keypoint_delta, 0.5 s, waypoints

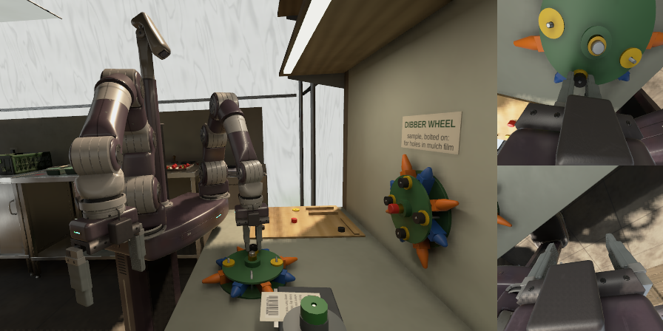R -255 256 407, 0 100 -1, -43 0 -91, 94. L -2 345 692, 0 100 0, -99 0 -13, 24. Base. Camera 403, -1 15 99, 100 4 0

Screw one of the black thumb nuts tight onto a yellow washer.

R500500500 L500500500534499525466499479 B500500500
